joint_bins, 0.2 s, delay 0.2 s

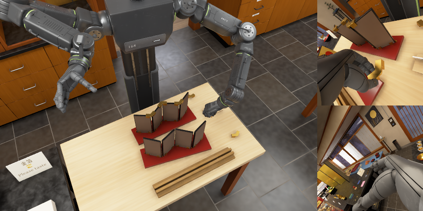R joints -10 127 23 134 -145 70 15, 529 -297 1468, 96 27 -12, 26 -96 -5, 81, tips 13 -10 103, 18 89 104, 3 90 105, -11 90 102, -24 88 86. L joints 43 60 -78 92 101 -57 -96, 381 256 916, 7 5 -100, 38 92 8, 11, tips 13 -28 104, 20 -51 105, 5 -52 105, -8 -35 48, -18 -35 44. Torso joints 914. Base. Camera 1019 -194 2011, -58 15 -80, 30 95 -4

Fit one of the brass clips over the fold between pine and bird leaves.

128 128 128 128 128 128 128 255 128 128 128 128 128 128 128 128 128 128 128 128 128 128 128 132 126 128 157 76 143 230 0 128 128 128 128 128 128 128 128 128 128 128 128 128 128 128 128 128 128 128
